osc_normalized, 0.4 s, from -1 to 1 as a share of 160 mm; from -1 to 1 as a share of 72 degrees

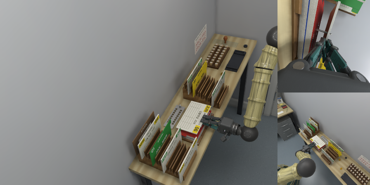R 726 -139 82, 100 -2 -4, 4 0 100, 4. Base. Camera 367 791 1317, 46 -55 -70, -85 -49 -17

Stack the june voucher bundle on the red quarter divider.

[-0.003, 0.004, -0.072, 0.000, 0.017, 0.000, 1.00, 0.000, 0.000, 0.000]
